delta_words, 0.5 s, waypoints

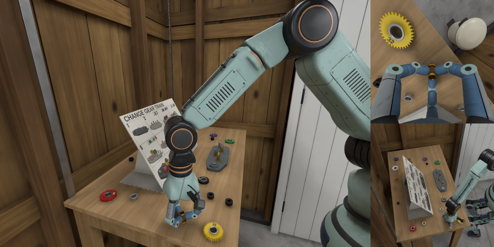R -17 392 385, 0 100 0, -100 0 4, 11, tips 0 -14 132, 12 6 132, -11 6 132. Base. Camera 404, -1 29 96, 100 2 0

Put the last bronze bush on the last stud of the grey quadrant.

R right 19 up 42 away 47 close 11t500504497i492497495m507497495
